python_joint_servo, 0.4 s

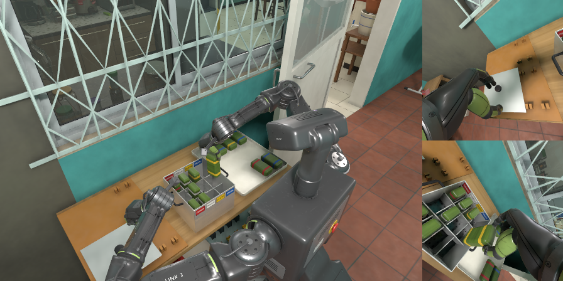R joints 114 26 -104 111 75 -88 74, 465 -95 267, -7 -30 -95, 99 7 -10, 33, tips 16 14 124, 15 79 125, 6 45 63, -10 43 56, -22 42 51. L joints 95 71 -92 132 56 -83 79, 432 283 218, 1 0 -100, -96 -28 -2, 50, tips 15 -14 124, 24 -79 125, 7 -79 125, -10 -40 66, -22 -39 60. Torso joints 339. Base. Camera -184 574 1089, 55 -56 -62, -72 -70 -1
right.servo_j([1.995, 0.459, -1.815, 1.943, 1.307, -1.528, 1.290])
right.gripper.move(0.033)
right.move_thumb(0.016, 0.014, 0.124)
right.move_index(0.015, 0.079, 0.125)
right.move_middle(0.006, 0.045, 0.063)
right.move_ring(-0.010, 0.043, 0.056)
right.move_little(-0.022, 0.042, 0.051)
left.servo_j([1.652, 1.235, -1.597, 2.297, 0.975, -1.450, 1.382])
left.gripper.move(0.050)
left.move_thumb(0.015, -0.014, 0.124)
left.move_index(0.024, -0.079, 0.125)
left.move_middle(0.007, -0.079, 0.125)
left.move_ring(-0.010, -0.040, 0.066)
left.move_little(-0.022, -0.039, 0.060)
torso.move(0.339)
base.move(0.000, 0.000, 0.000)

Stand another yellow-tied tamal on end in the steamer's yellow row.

right.servo_j([2.010, 0.286, -1.780, 1.919, 1.440, -1.674, 1.581])
right.gripper.move(0.018)
right.move_thumb(0.016, 0.023, 0.123)
right.move_index(0.016, 0.071, 0.125)
left.servo_j([1.654, 1.234, -1.596, 2.297, 0.978, -1.452, 1.382])
left.move_little(-0.021, -0.039, 0.059)
torso.move(0.337)
